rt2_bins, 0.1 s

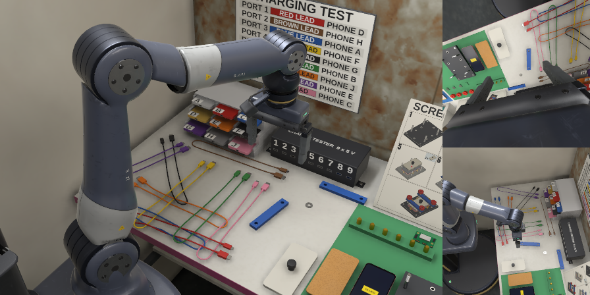R 435 -158 310, 0 0 -100, 0 100 0, 110. Base. Camera -325 -537 980, 65 44 -62, 55 -83 -2

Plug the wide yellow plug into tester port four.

0 131 134 128 128 128 128 93 128 128 128
